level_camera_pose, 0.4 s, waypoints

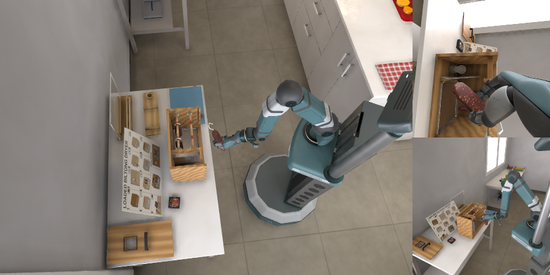R 86 1443 611, -55 70 47, -76 -18 -63, 32, tips 15 22 124, 21 68 125, 5 69 125. Base. Camera 2426, 1 92 40, 100 -1 0
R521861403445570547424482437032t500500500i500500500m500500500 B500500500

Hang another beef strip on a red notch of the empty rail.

R516873413430534562433498426017t500513497i500492498m500496499
